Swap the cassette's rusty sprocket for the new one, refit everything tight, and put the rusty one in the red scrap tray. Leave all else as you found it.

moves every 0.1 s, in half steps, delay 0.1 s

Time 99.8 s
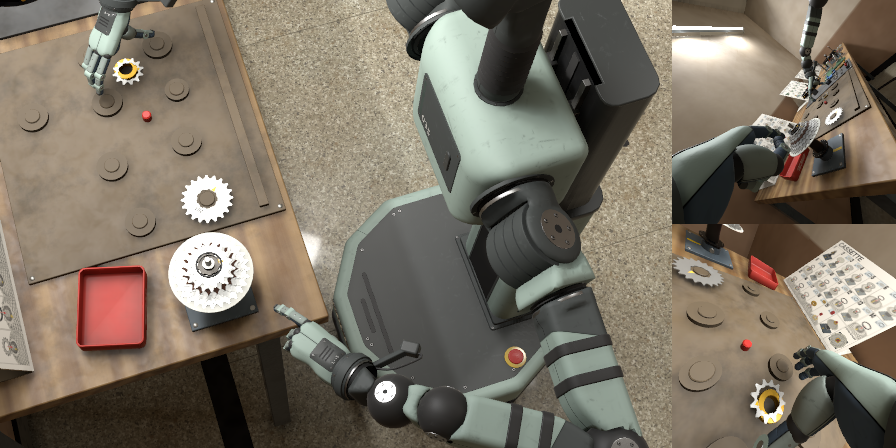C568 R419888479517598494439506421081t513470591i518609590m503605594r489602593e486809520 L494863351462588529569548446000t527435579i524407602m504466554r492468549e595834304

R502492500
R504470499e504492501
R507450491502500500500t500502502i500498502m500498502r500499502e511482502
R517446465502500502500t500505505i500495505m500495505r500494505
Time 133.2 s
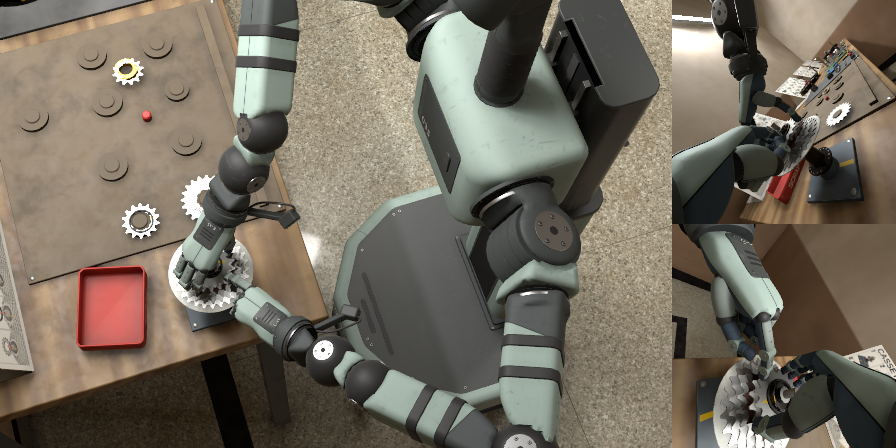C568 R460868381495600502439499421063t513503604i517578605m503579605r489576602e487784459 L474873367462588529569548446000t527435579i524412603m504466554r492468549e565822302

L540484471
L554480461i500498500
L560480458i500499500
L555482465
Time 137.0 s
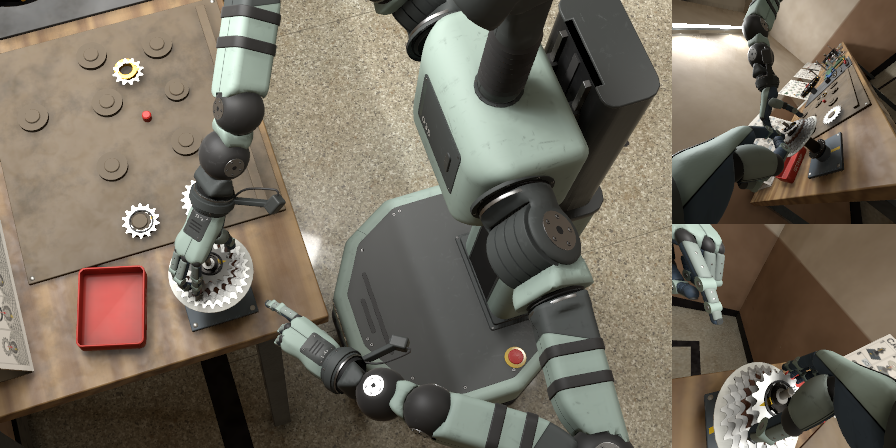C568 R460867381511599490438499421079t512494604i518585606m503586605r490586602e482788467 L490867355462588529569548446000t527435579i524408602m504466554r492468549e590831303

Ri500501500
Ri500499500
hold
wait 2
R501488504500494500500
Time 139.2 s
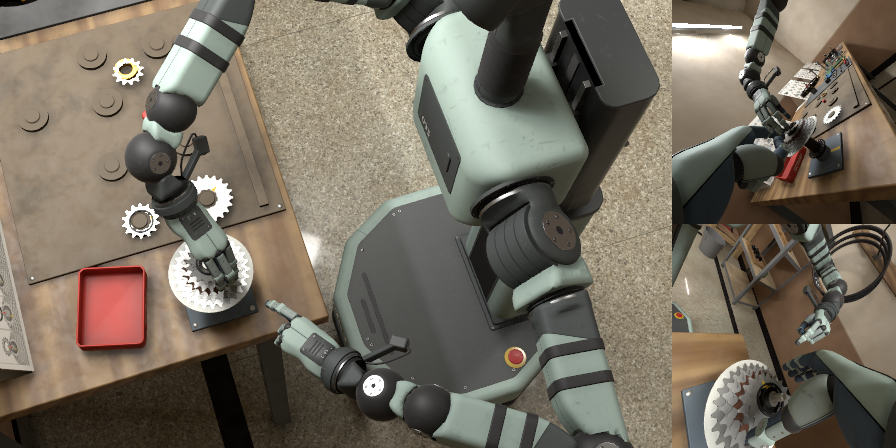C568 R460863383495599490570496429081t512493604i518586605m503586605r490587602e480793463 L490867354462588529569548446000t527435579i524408602m504466554r492468549e591831303

R500498502500496500500
hold
hold
R502508502500498500500
R502516502500494498500
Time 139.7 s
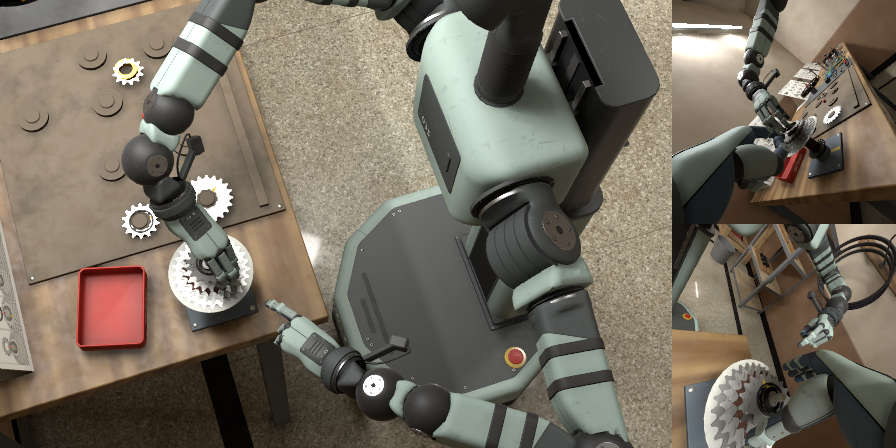C568 R460863383495599489573496432081t512493604i518586605m503586605r490587602e480794461 L490867355462588529569548446000t527435579i524408602m504466554r492468549e591831303

R500516502500492498500
R498514502
R500510502500498500500
R502506502
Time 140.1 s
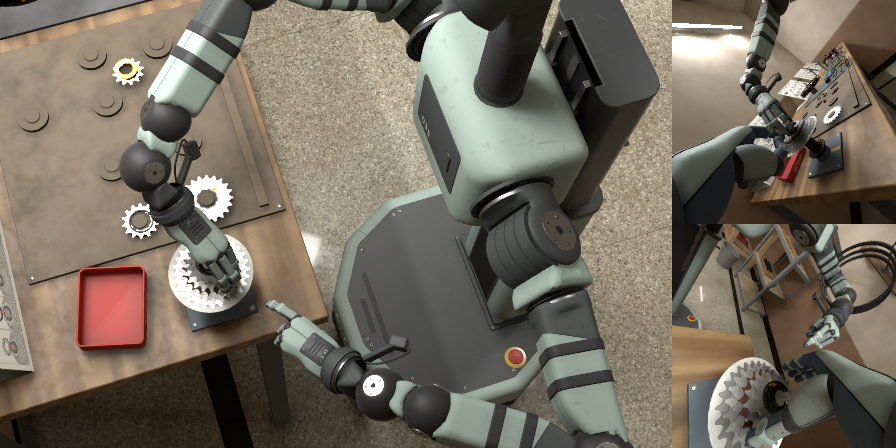C568 R460867383496599489576496435081t512493604i518586605m503586605r490587602e479797459 L490867354462588529569548446000t527435579i524408602m504466554r492468549e591831303

hold
R501500504
hold
hold
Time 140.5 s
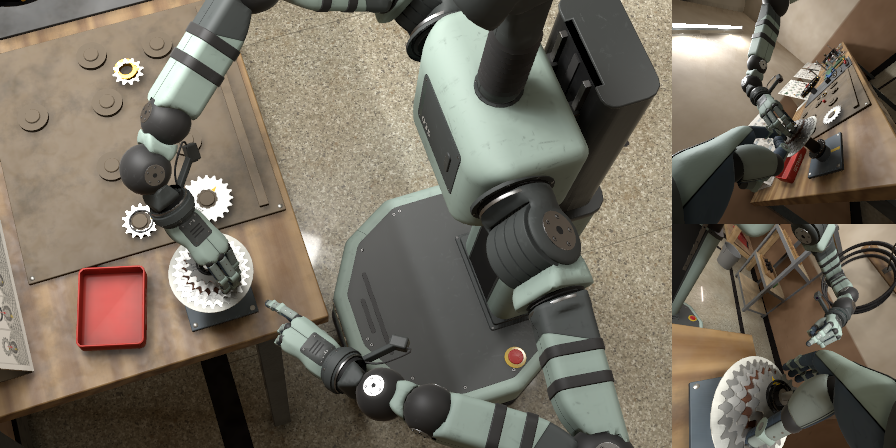C568 R460867383496599489576496435081t512493604i518586605m503586605r490587602e479797459 L490867355462588529569548446000t527435579i524408602m504466554r492468549e591831303

Rt500502500i500497500m500498500r500499500
Rt500506500i500494500m500495500r500496500
Ri500494500
Rt500505500i500494500m500495500r500496500
Rt500505500i500494500m500495500r500496500
Rt500506500i500494500m500495500r500496500
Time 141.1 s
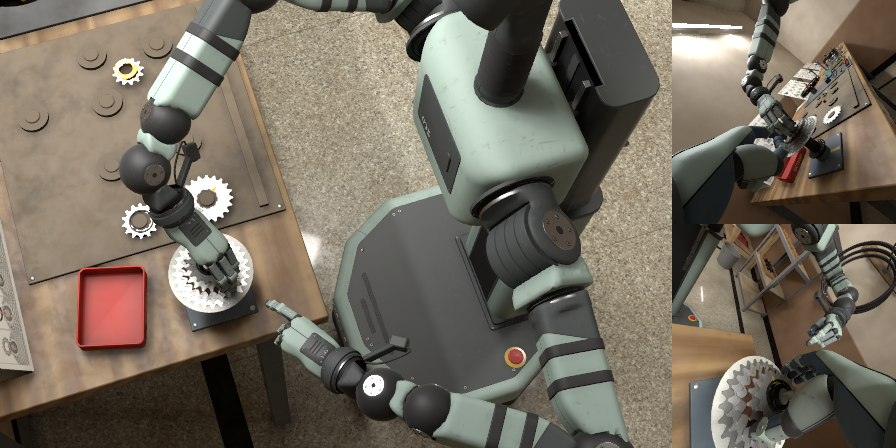C568 R460867383497599489576496435067t513499604i517578605m503581605r490582602e479797459 L490867355462588529569548446000t527435579i524408602m504466554r492468549e591831303

Ri500499500m500495500r499496500
Rt500502500i500498500m500499500r499495500
Rt500506501i500495501m500499500r500493500
hold
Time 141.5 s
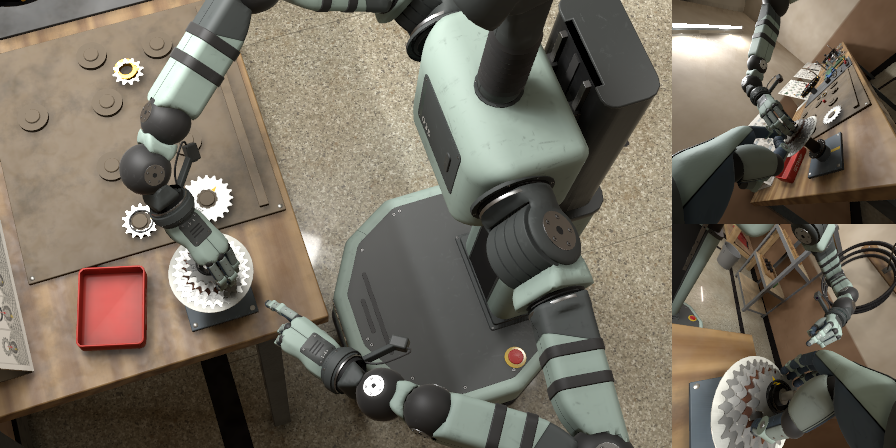C568 R460867383497599489576496435063t513502604i518577605m503579605r489577602e479797459 L490867355462588529569548446000t527435579i524408602m504466554r492468549e591831303

Rt500507500m500498500r500496500
Rm500497500r500500499
hold
Rt499506500r500499500
hold
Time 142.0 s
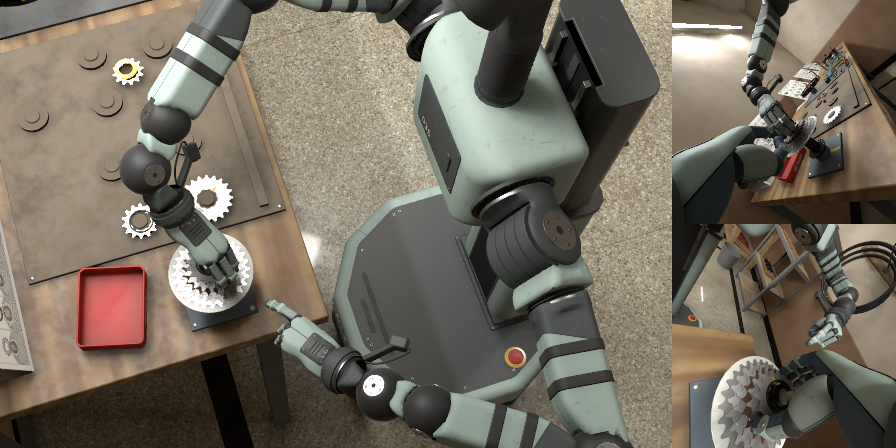C568 R460867383497599489576496435062t513503604i518576606m503579605r489575602e479797459 L490867355462588529569548446000t527435579i524408602m504466554r492468549e590831303

hold
R502496502507500493500
R500492500516500487500
R500492498522498484500
R500490498524500484500
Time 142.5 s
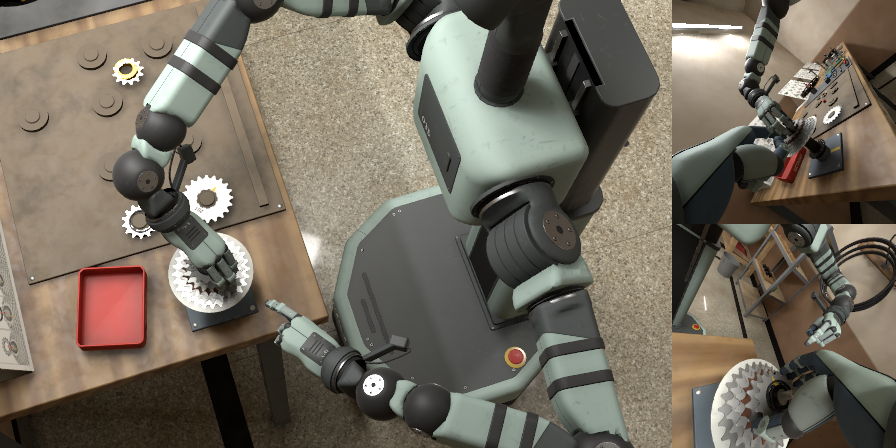C568 R460866383505600500576496435062t513502604i518576606m503578605r489575602e479800454 L490867355462588529569548446000t527435579i524408602m504466554r492468549e590831303

R500492500518500487500
R500490500513500490500
R502486502
R502484502
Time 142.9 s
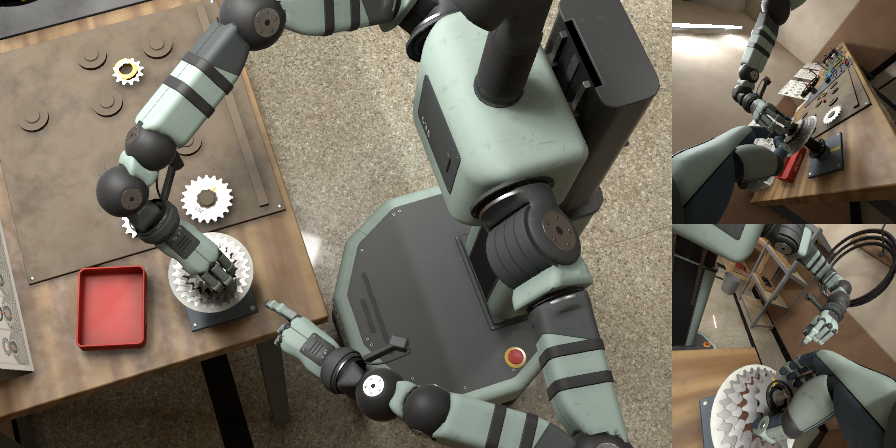C568 R460864383512599510575497434062t513502604i518576606m503578605r489575602e479804449 L490867354462588529569548446000t527435579i524408602m504466554r492468549e590831303

R503488504
hold
hold
hold
R503476504
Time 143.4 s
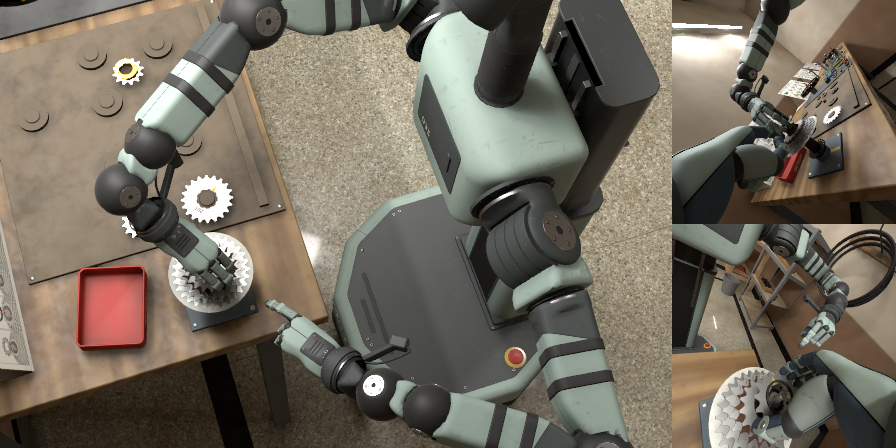C568 R460863383512599510575497434062t513502604i518576606m503578605r489575602e479803449 L490867355462588529569548446000t527435579i524408602m504466554r492468549e591831303

R501456508
R496458527
R492472550
R486486573498500500500
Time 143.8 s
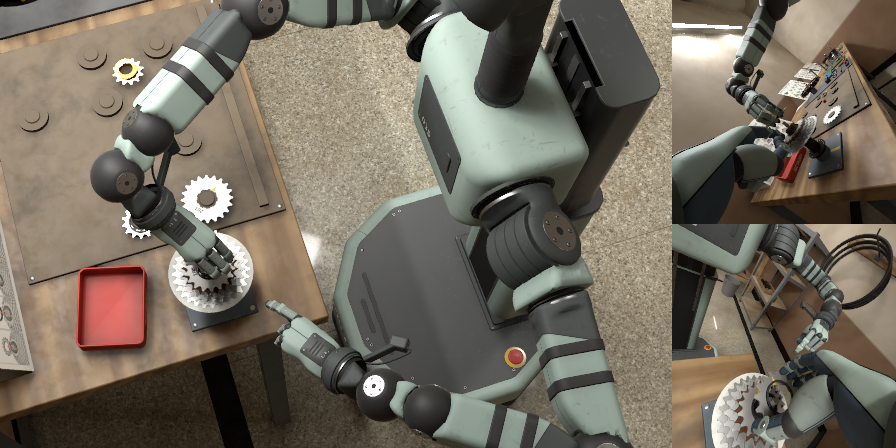C568 R459856386512599510576497435062t513502604i518576606m503578605r489575602e480800451 L490867354462588529569548446000t527435579i524408602m504466554r492468549e591831303

R482496588
R480502590498500502500
R482506588498500502500
R484516586
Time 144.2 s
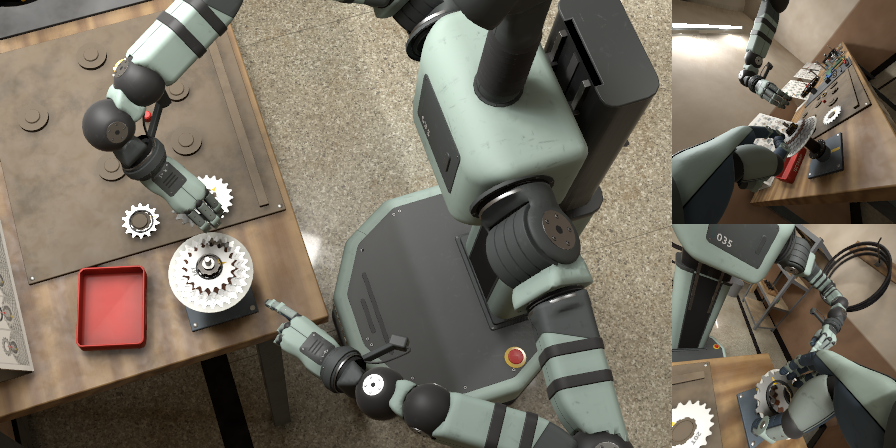C568 R454856407511599508575497434062t513502604i518575606m503578605r489575602e479793468 L490867355462588529569548446000t527435579i524408602m504466554r492468549e591831303

R485528583
R485540580
R484548576
R485556571
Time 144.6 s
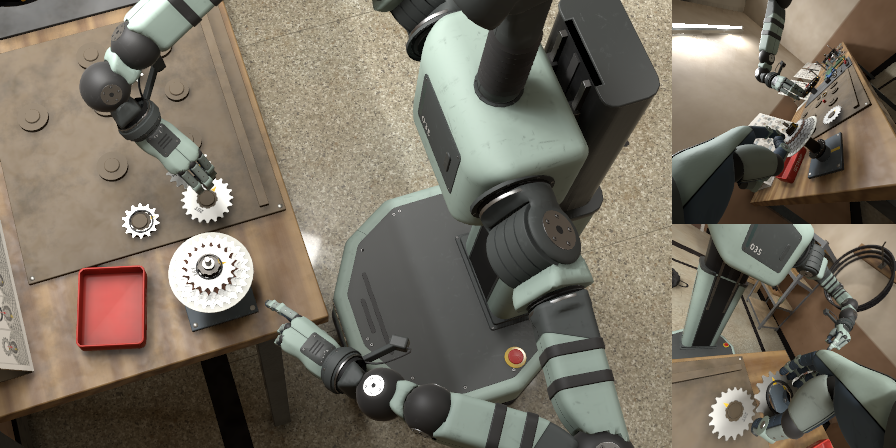C568 R451864424511599508575497434062t513502604i518575606m503578605r489575602e479792477 L490867355462588529569548446000t527435579i524408602m504466554r492468549e591831303

R487558569
R487556569
R487554567
R491546556
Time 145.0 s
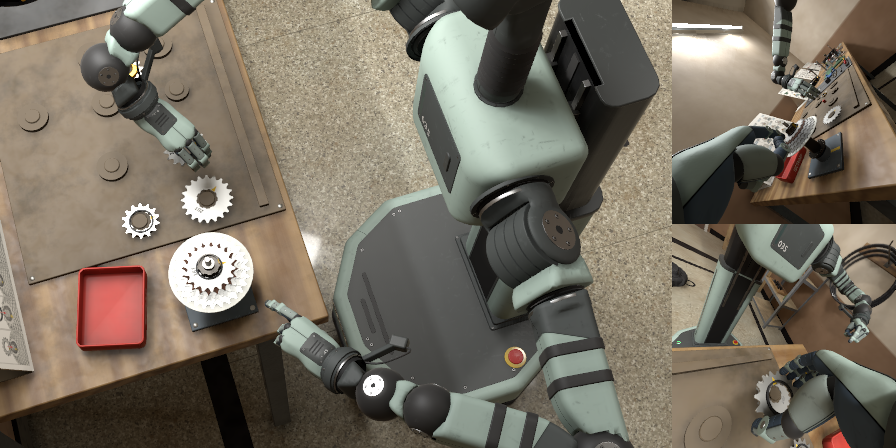C568 R448876437511599508575497434062t513502604i518575606m503578605r489575602e477795480 L490867355462588529569548446000t527435579i524408602m504466554r492468549e591831303

R493534542
R496520525
hold
hold
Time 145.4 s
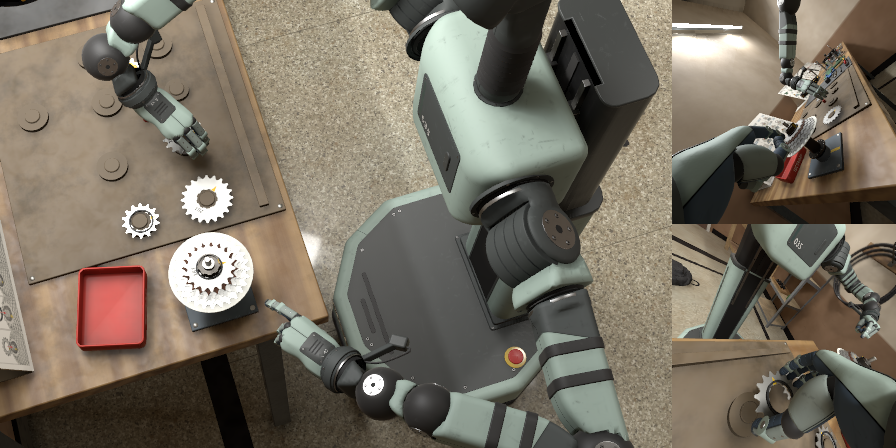C568 R446882445511599508575497434062t513502604i518575606m503578605r489575602e476798482 L490867355462588529569548446000t527435579i524408602m504466554r492468549e591831303

hold
hold
R500516512498500500500
R498532523
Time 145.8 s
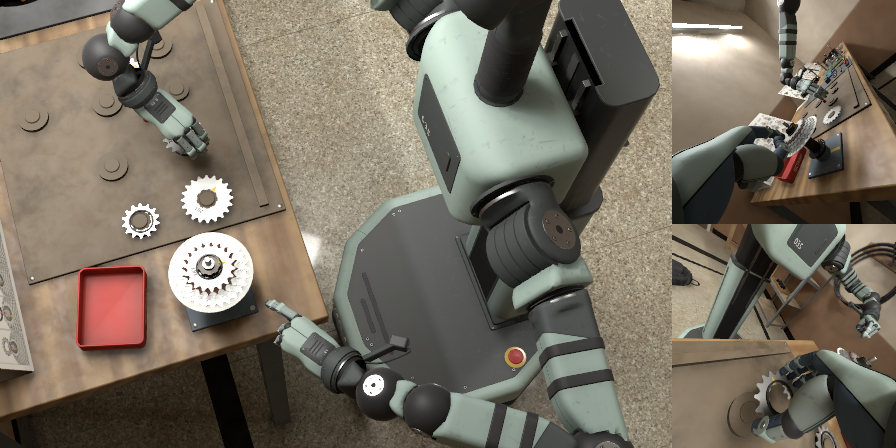C568 R446883445511599508576497435062t513502604i518575606m503578605r489575602e476799483 L490867355462588529569548446000t527435579i524408602m504466554r492468549e591831303

R498538527
R500534522
R500530512
R501526504
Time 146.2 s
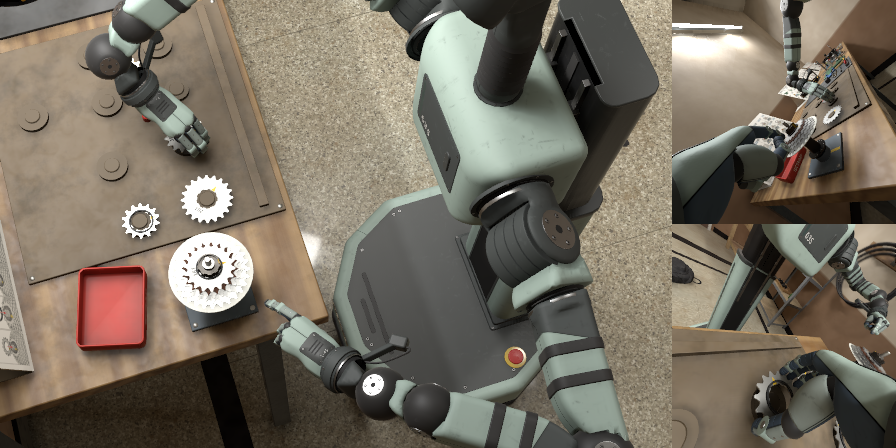C568 R445891449511599508576497435062t513502604i518575606m503578605r489575602e474804483 L490867355462588529569548446000t527435579i524408602m504466554r492468549e591831303

R502520502
R502512502
R502504502
hold
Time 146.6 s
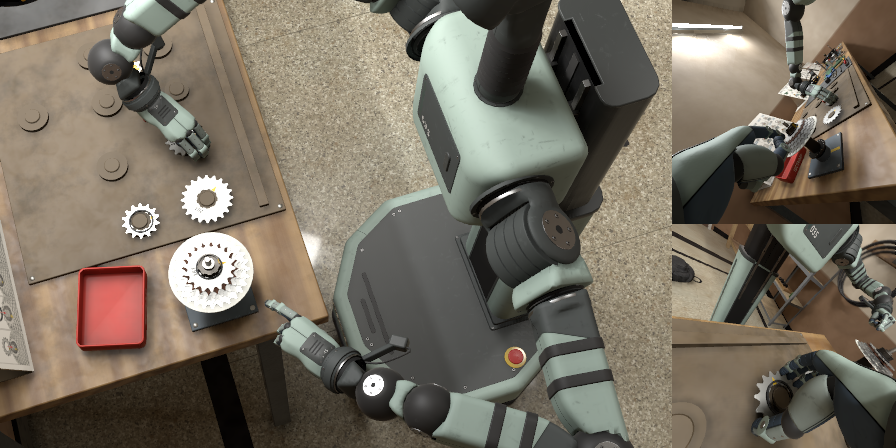C568 R445895449511599508576497435062t513502604i518575606m503578605r489575602e473805482 L490867355462588529569548446000t527435579i524408602m504466554r492468549e591831303

R502500502
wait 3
R502500502
hold
R502500502
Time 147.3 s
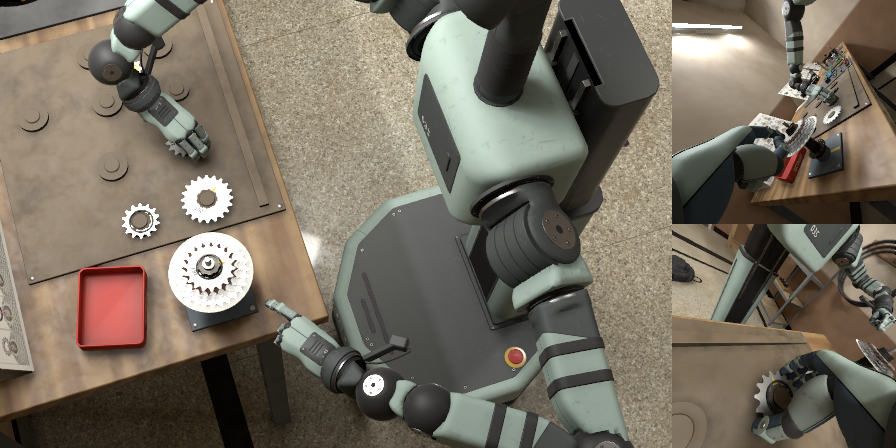C568 R445895449511599508575497434062t513502604i518575606m503578605r489575602e473806482 L490867355462588529569548446000t527435579i524408602m504466554r492468549e591831303

hold
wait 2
R502502502
hold
hold
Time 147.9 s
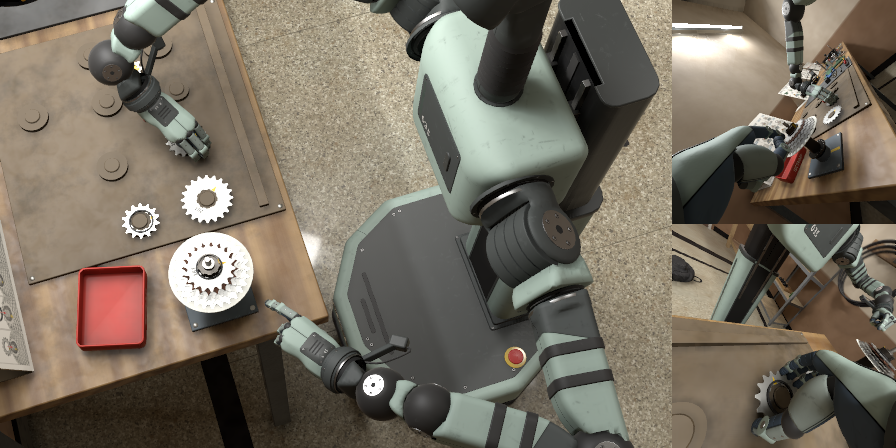C568 R446895449511599508576497435062t513502604i518575606m503578605r489575602e473806482 L490867355462588529569548446000t527435579i524408602m504466554r492468549e591831303

Rt499505501i499497500m501499500r501499500
Rt500502500i500499500
Rt500499500i500501500m500501500r500501500
R500502502
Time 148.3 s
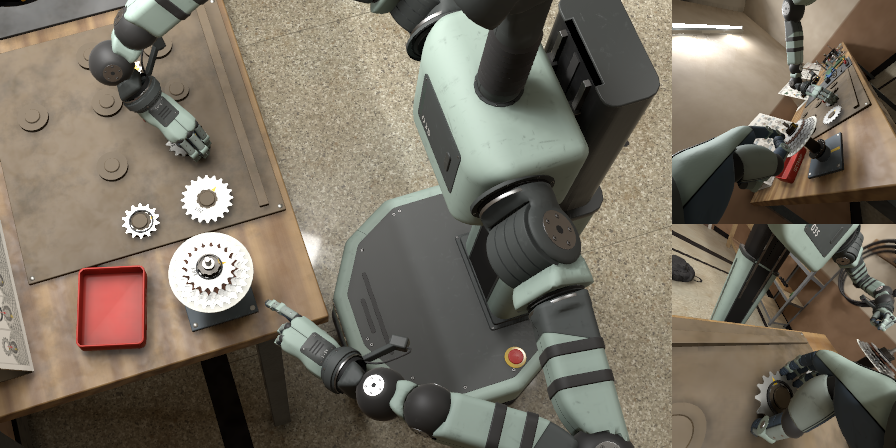C568 R446895449511599508576497435063t513502604i518575606m504578605r490575602e473806482 L490867355462588529569548446000t527435579i524408602m504466554r492468549e591831303

Rt500499500i500501500m499501500r499502500
Ri500501500m500502500
Rt500496500i500503500m500504500r500503500
Rt500491500i500507500m500508500r500508500
Rt500488499i500507500m500508500r501509500
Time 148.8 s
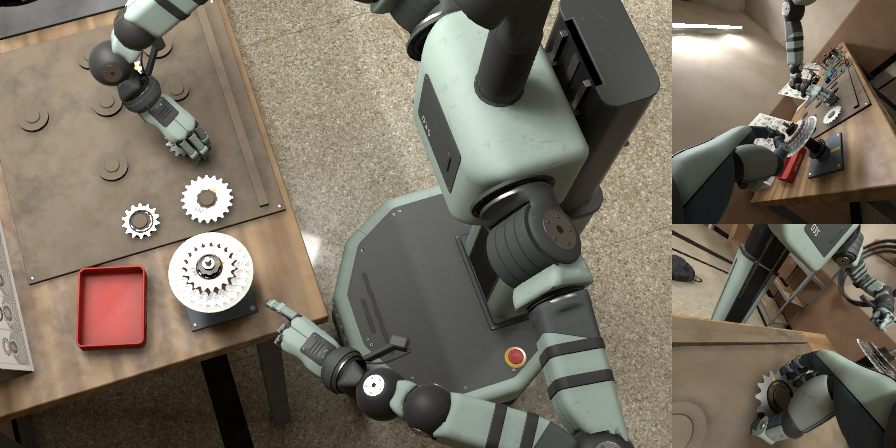C568 R445895449511599508576497435067t513500604i518578606m503582605r489578602e473806482 L490867355462588529569548446000t527435579i524408602m504466554r492468549e591831303

Rt499490498i500506500m500504500
Rm500502500
Rt500499500
Ri500502499
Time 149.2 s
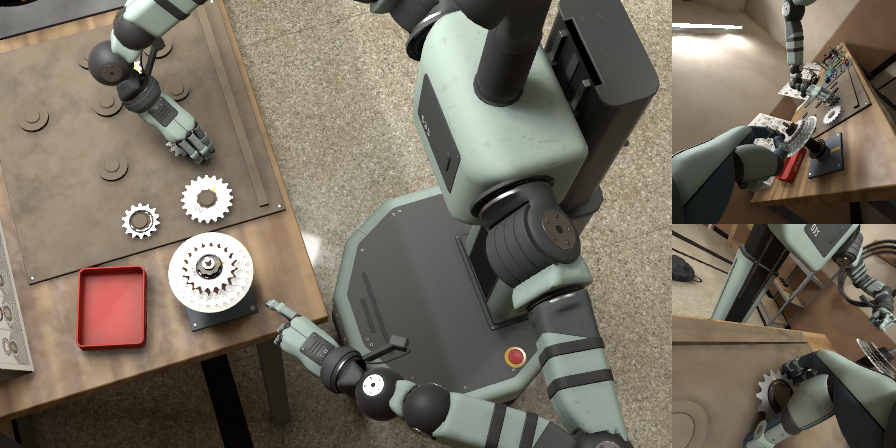C568 R445895449511599508575497434081t512489603i518584606m503587605r490586602e473806482 L490867355462588529569548446000t527435579i524408602m504466554r492468549e591831303

Rt500508502i500499500m500498500
Rt500509502i500498500
Rt500507502
Rt500503501i500502499
Rt500501500i500505499
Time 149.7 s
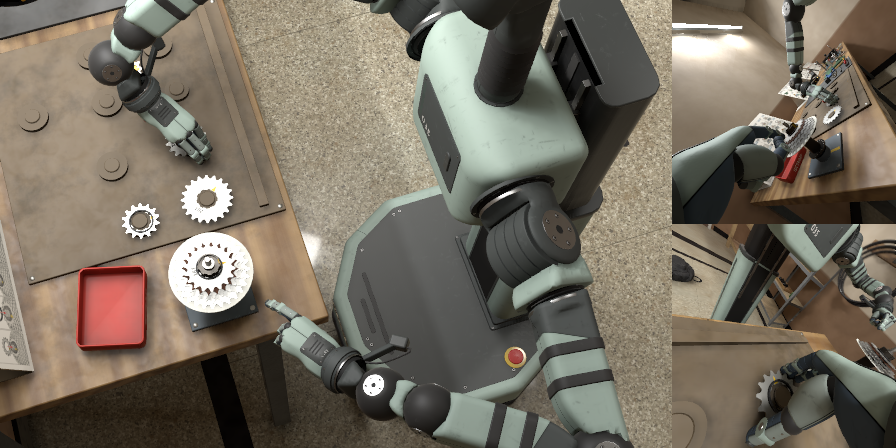C568 R445895449511599508575497434075t513495605i518579607m503585605r490586602e473806482 L490867355462588529569548446000t527435579i524408602m504466554r492468549e591831303

hold
Rt500499500
hold
R502496502t500499500i500501499m500501500
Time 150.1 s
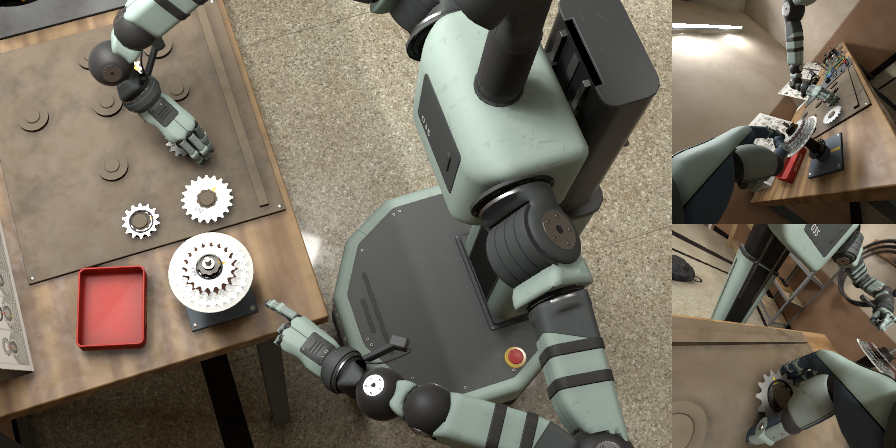C568 R445895449511599508576497435078t513494605i518584606m503585605r490586602e473806482 L490867355462588529569548446000t527435579i524408602m504466554r492468549e591831303

R502476502
R502452498500502500500
R504446487500516502500t500498500i500504499m500501500r500502500
R508450476501534504500t500497499i500507498m500503500r500503500
